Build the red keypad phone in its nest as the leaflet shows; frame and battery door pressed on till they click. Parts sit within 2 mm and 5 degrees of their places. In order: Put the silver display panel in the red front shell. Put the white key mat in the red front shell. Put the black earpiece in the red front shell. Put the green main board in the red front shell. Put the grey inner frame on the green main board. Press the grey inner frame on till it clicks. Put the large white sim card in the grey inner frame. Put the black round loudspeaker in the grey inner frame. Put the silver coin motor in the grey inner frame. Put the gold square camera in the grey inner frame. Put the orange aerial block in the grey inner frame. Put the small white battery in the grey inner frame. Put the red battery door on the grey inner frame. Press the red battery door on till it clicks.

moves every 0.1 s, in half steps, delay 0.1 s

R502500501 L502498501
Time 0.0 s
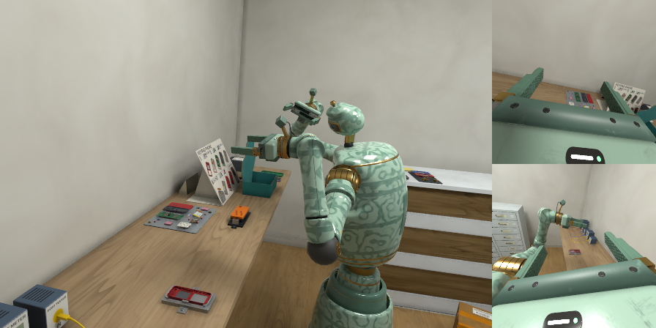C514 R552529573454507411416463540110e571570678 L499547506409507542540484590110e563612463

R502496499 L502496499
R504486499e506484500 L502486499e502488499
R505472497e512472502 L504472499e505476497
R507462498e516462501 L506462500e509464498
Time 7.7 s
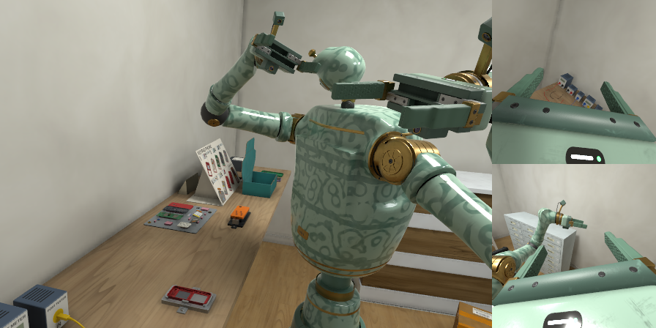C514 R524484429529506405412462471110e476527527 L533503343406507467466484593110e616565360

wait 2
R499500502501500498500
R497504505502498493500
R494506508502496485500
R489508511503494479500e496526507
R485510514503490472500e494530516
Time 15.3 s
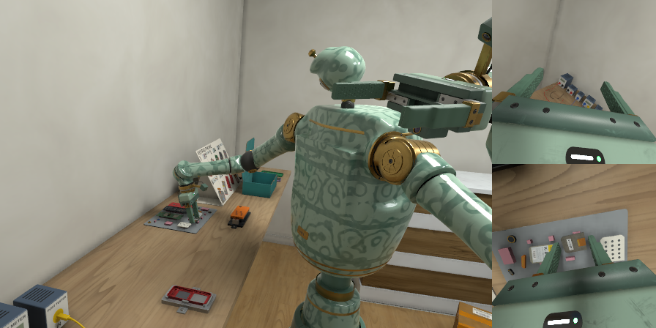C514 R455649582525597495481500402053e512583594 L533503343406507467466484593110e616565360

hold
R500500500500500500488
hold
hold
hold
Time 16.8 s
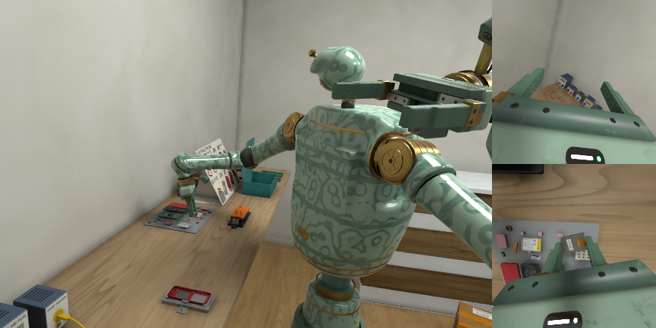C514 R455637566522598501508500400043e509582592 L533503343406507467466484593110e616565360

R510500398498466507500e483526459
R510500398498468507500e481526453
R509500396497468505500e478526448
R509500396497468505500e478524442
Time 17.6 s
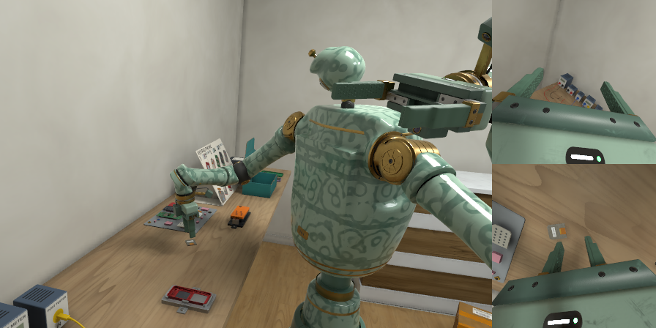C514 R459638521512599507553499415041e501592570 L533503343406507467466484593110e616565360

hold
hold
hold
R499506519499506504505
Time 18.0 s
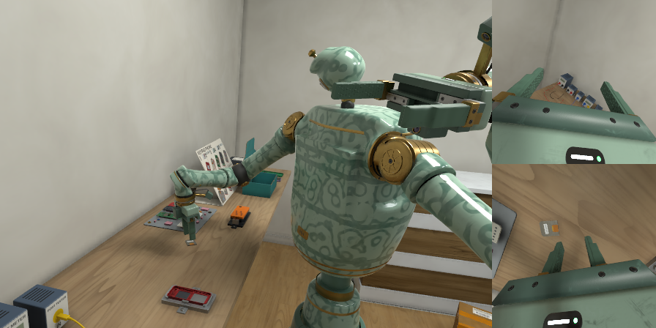C514 R458638521512599506554499416041e501592570 L533503343406507467466484593110e616565360

R498516540496512509514
R497524559493518512500
R495528568493520514500
R496528553495516512500
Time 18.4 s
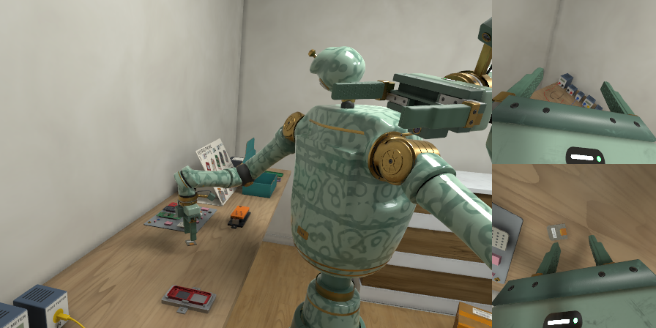C514 R458642531505600502545499411055e509594580 L533503343406507467466484593110e616565360

R498526532498510509500
R499518513
R501506504500500500503e508508498
R502500499500500500500
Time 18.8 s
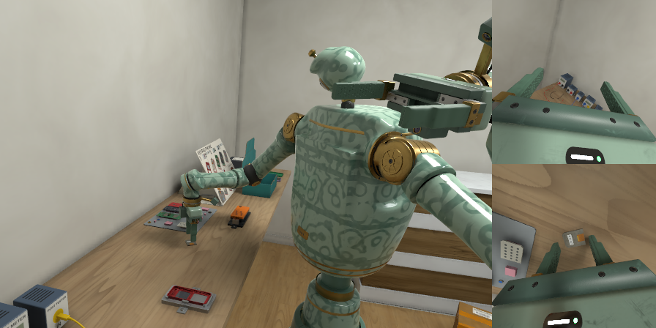C514 R457646537500600500539500408055e514595582 L533503343406507467466484593110e616565360

hold
R500498500
hold
hold
hold
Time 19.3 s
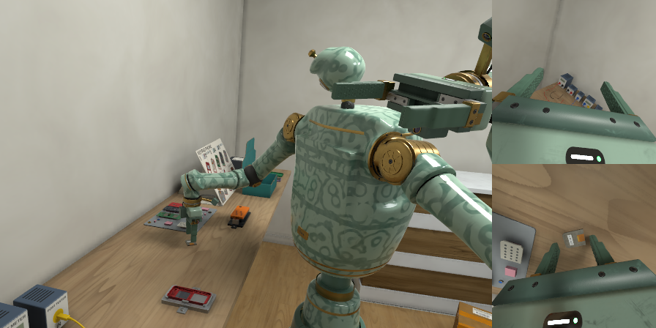C514 R457646537500600500539500408058e514595582 L533503343406507467466484593110e616565360

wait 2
R500510500
R499522498
R499524498
R500520500
R501512502
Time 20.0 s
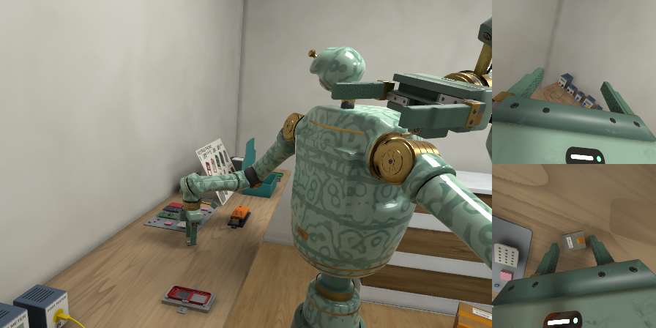C514 R457651536500600500539500408058e515597580 L533503343406507467466484593110e616565360

hold
hold
R502498499500500500482
hold
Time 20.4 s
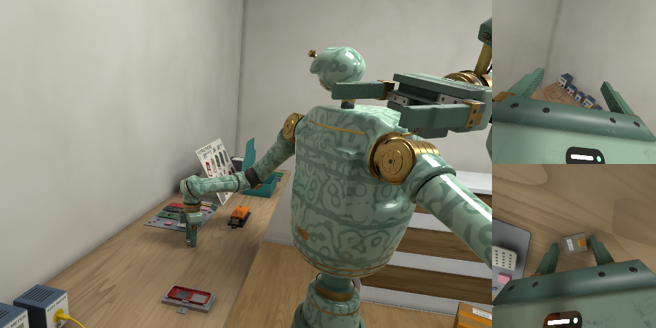C514 R457652537500600500539500408058e515597580 L533503343406507467466484593110e616565360

R500500500
hold
hold
hold
R500478500500498500500
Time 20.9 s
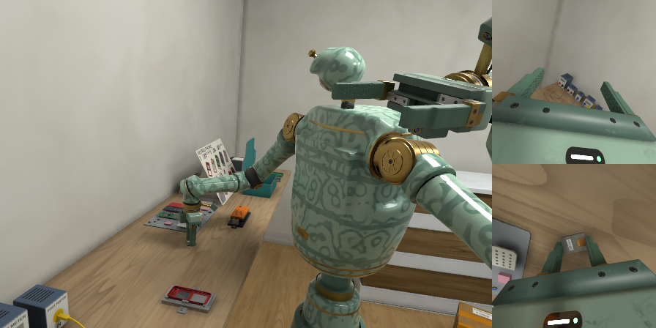C514 R457652536500600500539500408043e515597580 L533503343406507467466484593110e616565360

R501454498500496500500
R502436485500486500500
R503434466500476500500
R506458436500470500500e468498465
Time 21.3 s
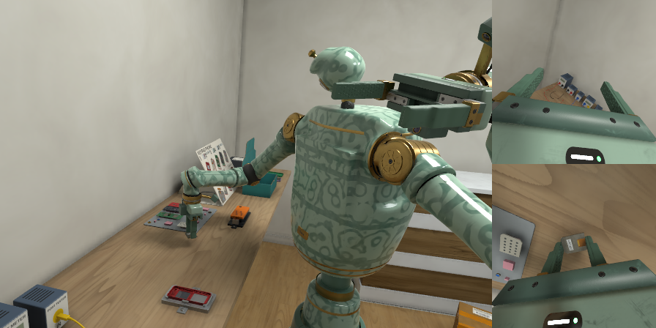C514 R458639533500600500549501413043e510593582 L533503343406507467466484593110e616565360

R509484409500470500500e471516437
R510496396500470500500e472518425
R509500394499470498500e473514420
R509500396499470498500e476512417
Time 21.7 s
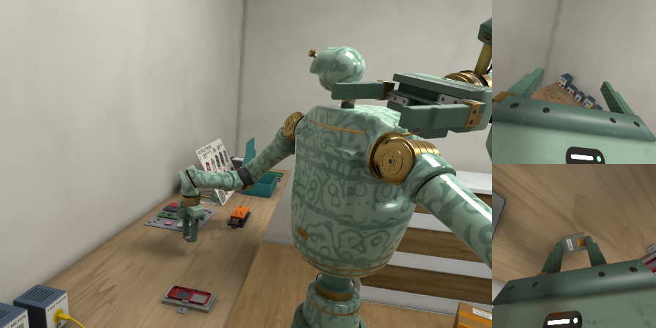C514 R459638511500600501567500426043e504596566 L533503343406507467466484593110e616565360

R511498396498470501500e480510416
R511498396499470502500e484506415
R509498396498470501500e487500412
R509498396498472501500e491496411
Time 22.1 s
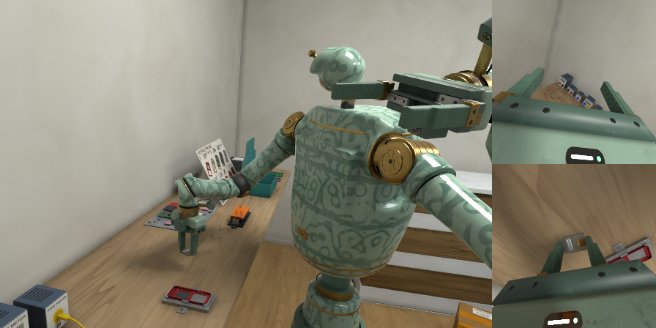C514 R461638488500600500583500444043e500597547 L533503343406507467466484593110e616565360

R511498396498472501500
R511498396498470501500
R510500398498470501500
R510504404501472502500
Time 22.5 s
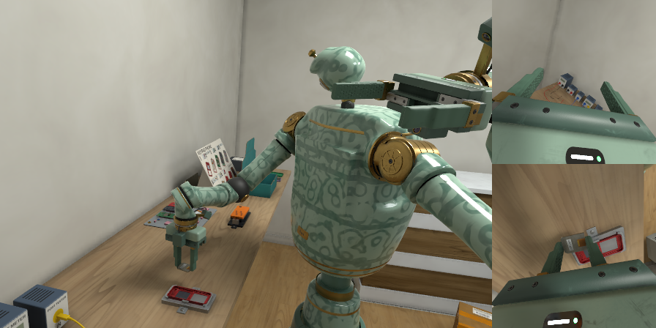C514 R464638465501600500593499463043e498594527 L533503343406507467466484593110e616565360

R509512417499474502500
R504524451498482501500
R500534485
R500524500
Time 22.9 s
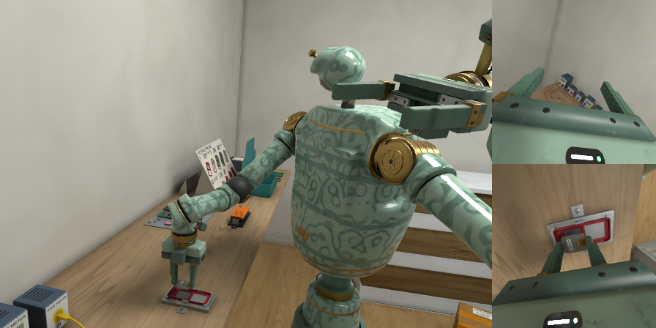C514 R465643453501600501597500476043e499590516 L533503343406507467466484593110e616565360

R501508504498500501500
hold
hold
R500500500
hold
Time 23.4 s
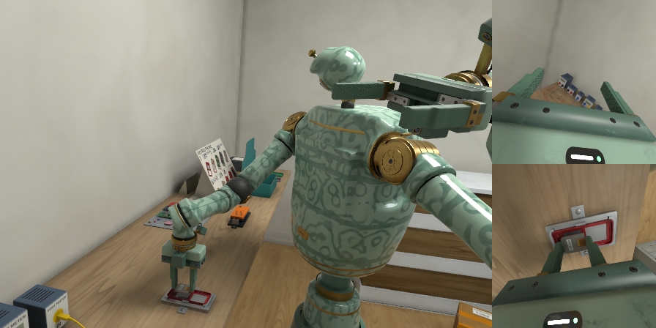C514 R465644453500600500597500476043e500591517 L533503343406507467466484593110e616565360

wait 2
R499514502500502500500
R497528503
R498524501
R498514501
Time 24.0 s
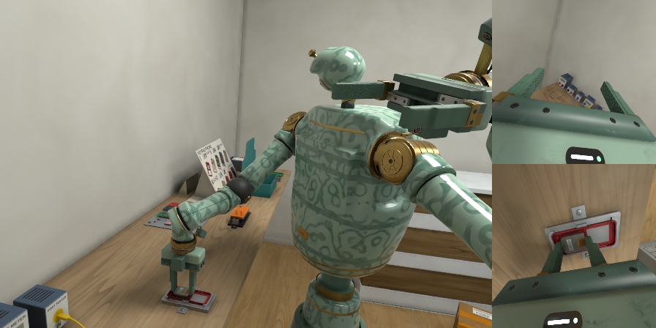C514 R464648454500600500597500476043e500591516 L533503343406507467466484593110e616565360

hold
hold
hold
hold
R500504500
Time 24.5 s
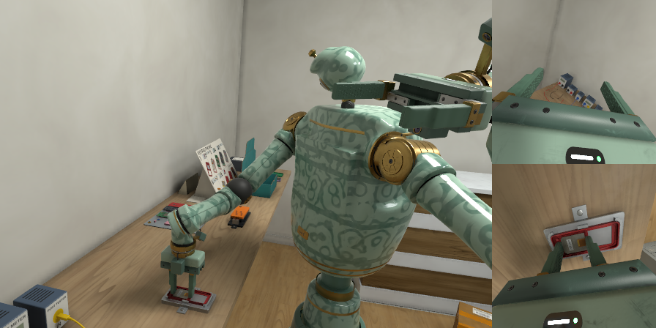C514 R464648454500600500597500476043e500591516 L533503343406507467466484593110e616565360

R502504499
R502504501
hold
R501504504
hold
R499504502
hold
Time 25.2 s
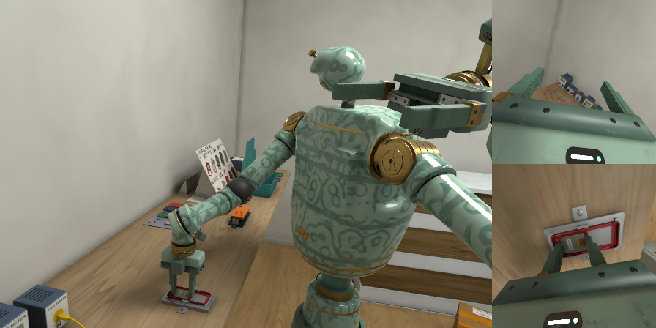C514 R464648454500600500597500476043e500591516 L533503343406507467466484593110e616565360

R500504500
hold
hold
hold
R500500500500500500500
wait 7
R500500500500500500507
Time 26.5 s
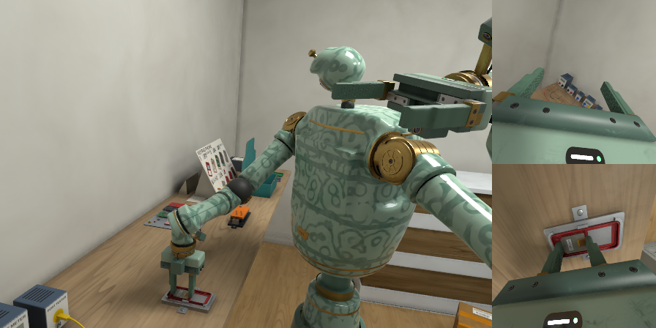C514 R464648454500600500597500476043e500591516 L533503343406507467466484593110e616565360

hold
R500500500
hold
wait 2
R501478502499498498500
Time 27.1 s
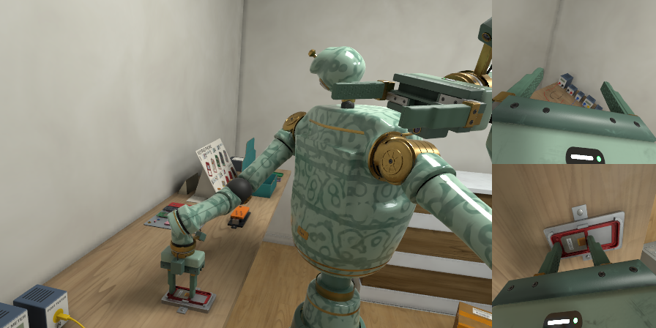C514 R464648453500600500597500476050e500591516 L533503343406507467466484593110e616565360

R500458506501494498500
R497452526504482499500
R494458549508472500500
R489474575511466501500
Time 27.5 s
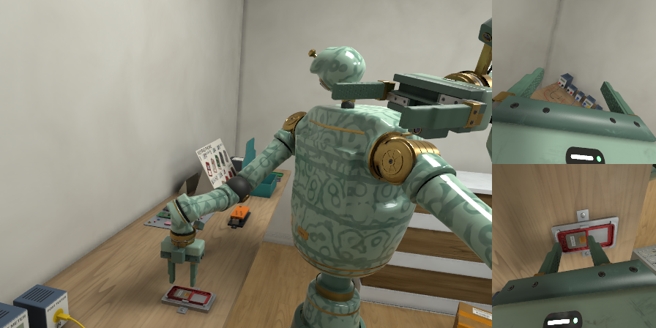C514 R463639459500600503599500488050e498591520 L533503343406507467466484593110e616565360

R485492593511462501503
R486500601509462502500
R484500604509464502500
R484502604511464501500
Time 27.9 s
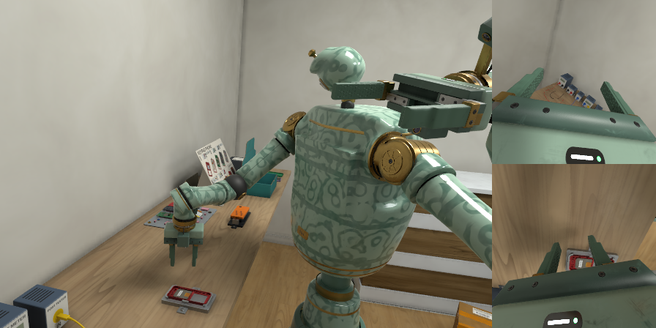C514 R460638480497599510599502516053e496593538 L533503343406507467467484593110e616565360

R484502602511462501500
R484502602511462503500
R484500602511464503500e513500579
R484500602509464504500e517498580
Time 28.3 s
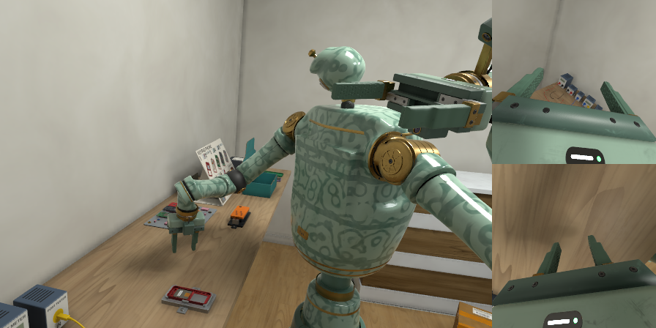C514 R456638502491598516590501543053e497593556 L533503343406507467467484593110e616565360

R483500600508464506500e520494584
R481500600508464506500e522488583
R481500600508464506503
R483500598508464506500
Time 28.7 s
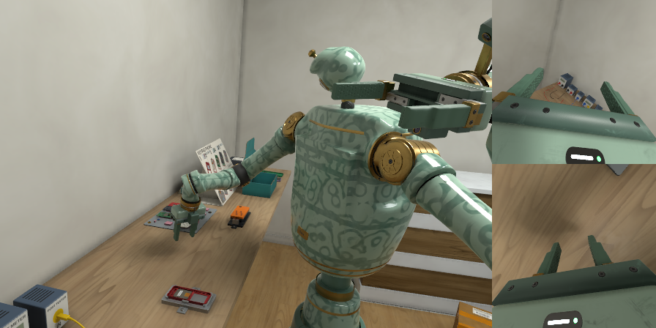C514 R452638525482597518575502566055e502591575 L533503343406507467466484593110e616565360

R483500598508464506500
R483500598506464509500
R483498598506464509500
R483498598506464509500
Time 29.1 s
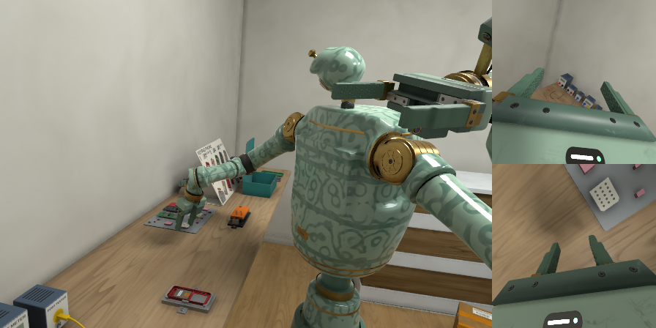C514 R449638546472595516554501584056e509582593 L533503343406507467467484593110e616565360

R482500596505464509500
R484500593504464507500
R485502583506466507500
R490518548503478505500
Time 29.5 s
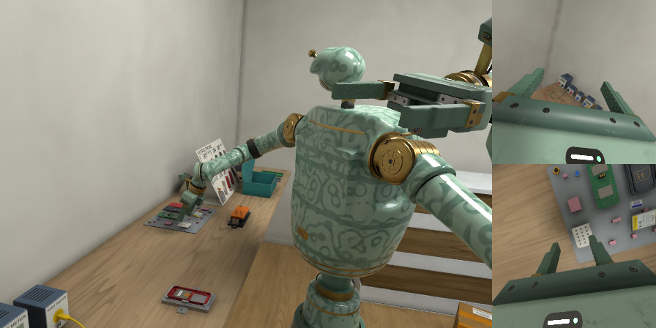C514 R445638566463592511529500596056e516567607 L533503343406507467467484593110e616565360

R498532515
R501524502500498500500
hold
hold
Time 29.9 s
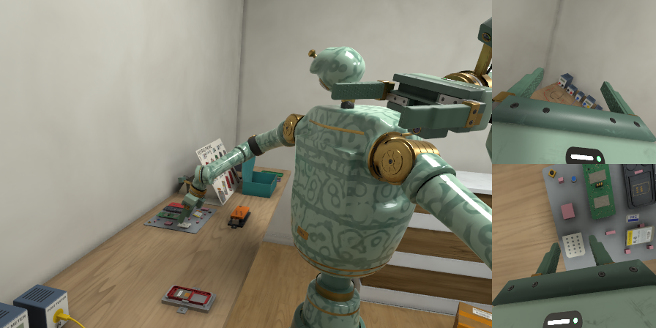C514 R444642569461592510525500597056e517567607 L533503343406507467466484593110e616565360

R501500498
hold
hold
hold
hold
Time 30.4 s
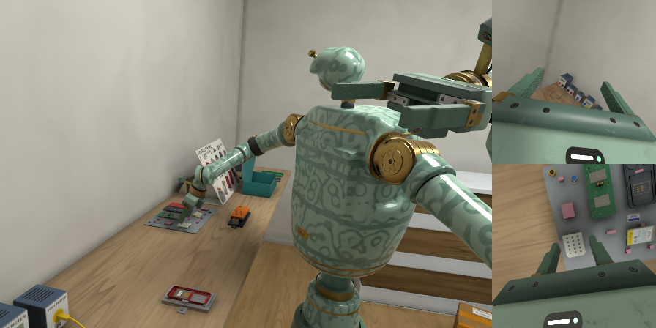C514 R444643568461592510525500597056e517568607 L533503343406507467466484593110e616565360

R497508497501500502500
R495518495
R497520497501498502500
R499518498e507518494
R500510500
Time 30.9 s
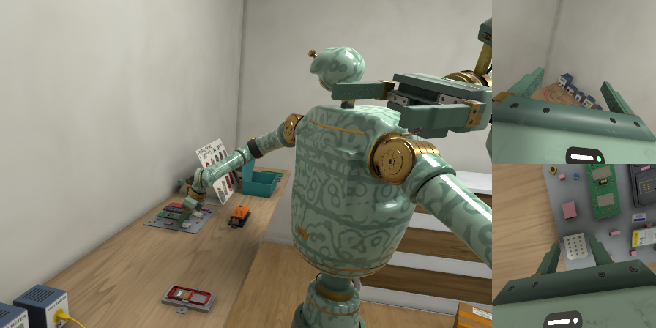C514 R444646568460591510524500597056e518572605 L533503343406507467466484593110e616565360

hold
hold
R500500500498500501482
hold
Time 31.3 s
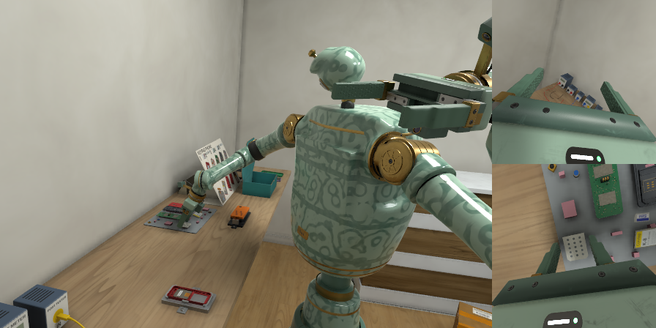C514 R443647568460591510524500597051e518572605 L533503343406507467466484593110e616565360

hold
hold
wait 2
R502478499
R503456495
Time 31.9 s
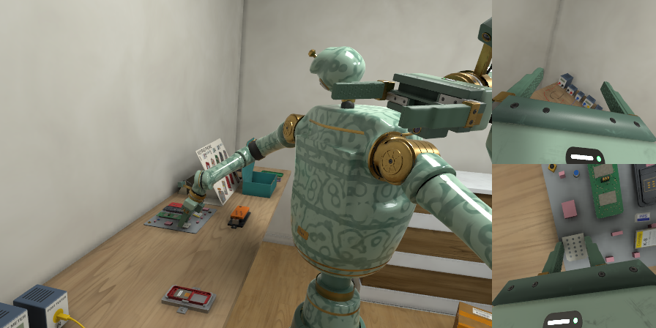C514 R444645567460591509524501597041e518571606 L533503343406507467466484593110e616565360

R507452473
R514460444
R520476420
R524492405
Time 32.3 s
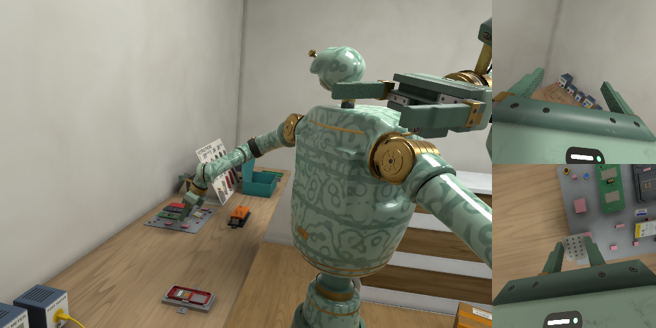C514 R446637556460591509524501597041e515572604 L533503343406507467466484593110e616565360

R527498400502500499500
R527500400
R527500398e483566430
R526500398e486562423
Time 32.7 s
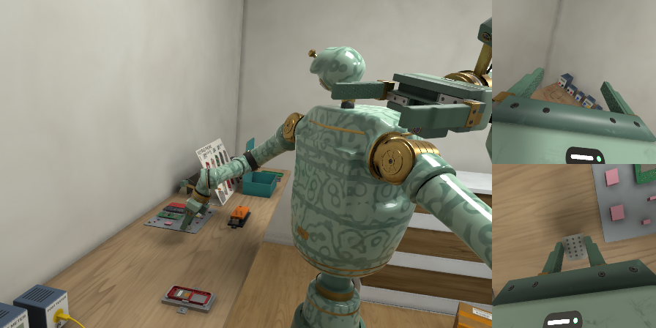C514 R452637534460591510524500597041e511586591 L533503343406507467466484593110e616565360

R527498400e485554421
R527498400e486548417
R529500399
R527500400
